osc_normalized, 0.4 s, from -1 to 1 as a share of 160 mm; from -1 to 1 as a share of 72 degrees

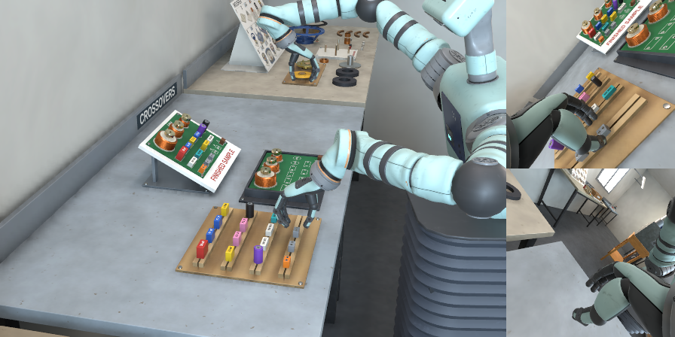R 471 -469 995, 0 0 -100, -100 0 0, 39, tips 12 13 105, 18 65 105, 3 65 105. L 498 261 899, 1 0 -100, -98 18 -1, 27, tips 13 -20 104, 20 -59 105, 5 -59 105. Base. Camera 541 1414 1538, 4 -91 -41, -100 -5 1

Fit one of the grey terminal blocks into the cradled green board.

[0.000, 0.000, 0.000, 0.000, 0.000, 0.000, 0.02, 0.000, 0.000, 0.000, 0.000, 0.000, 0.000, 0.000, 0.000, 0.000, -0.007, -0.006, -0.003, 0.000, 0.000, 0.000, 0.33, 0.000, 0.000, 0.000, 0.000, 0.000, 0.000, 0.000, 0.000, 0.000, 0.000, 0.000, 0.000]
